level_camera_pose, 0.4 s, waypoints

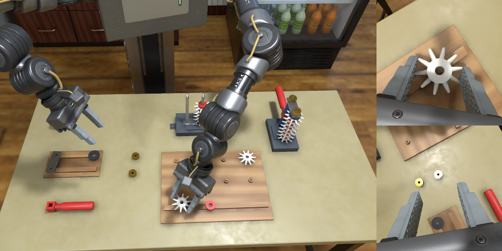R -240 673 486, 49 87 -11, -22 0 -98, 47. L -4 863 372, -34 86 -37, -73 0 69, 56. Base. Camera 1672, 1 80 60, 100 -2 0
R440668371549587489478500402047 L499716343466586463427500569056 B500500500

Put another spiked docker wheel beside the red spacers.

R440668372 L504693367457587475449500586046
